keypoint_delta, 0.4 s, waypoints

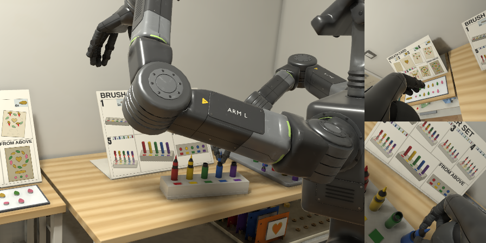R 158 435 1273, -3 100 3, -55 -4 83, 4, tips 17 33 124, 17 58 125, 7 45 63, -10 43 56, -22 42 51. L -133 126 976, 0 100 0, 81 0 -58, 96, tips 15 12 123, 21 -106 124, 4 -106 125, -13 -107 122, -28 -104 102. Base. Camera 543, 2 25 97, 100 -8 0

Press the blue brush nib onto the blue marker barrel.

R501509499497500504501501497t502518494i502484493m500500501r500500500l500500500 L500500500500500500500500500 B500500500
